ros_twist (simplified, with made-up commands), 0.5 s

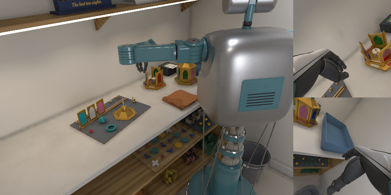R 399 -253 142, 0 0 -100, 100 0 0, 96, tips 15 -12 123, 21 106 124, 4 106 125. L 434 464 195, 5 1 -100, -79 -61 -5, 11, tips 15 -34 124, 21 -60 125, 4 -60 125. Base. Camera -878 512 733, 87 -4 -50, -8 -100 -6

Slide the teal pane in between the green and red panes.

right_twist: {linear: {x: 0.000, y: 0.000, z: 0.000}, angular: {x: 0.00, y: 0.00, z: 0.00}}
right_gripper: {position: 0.096}
right_thumb: {thumb_x: 0.000, thumb_y: 0.000, thumb_z: 0.000}
right_index: {index_x: 0.000, index_y: 0.000, index_z: 0.000}
right_middle: {middle_x: 0.000, middle_y: 0.000, middle_z: 0.000}
left_twist: {linear: {x: -0.155, y: 0.180, z: 0.004}, angular: {x: 0.00, y: 0.02, z: 0.10}}
left_gripper: {position: 0.011}
left_thumb: {thumb_x: 0.000, thumb_y: 0.000, thumb_z: 0.000}
left_index: {index_x: 0.000, index_y: 0.000, index_z: 0.000}
left_middle: {middle_x: 0.000, middle_y: 0.000, middle_z: 0.000}
cmd_vel: {linear: {x: 0.000, y: 0.000}, angular: {z: 0.000}}
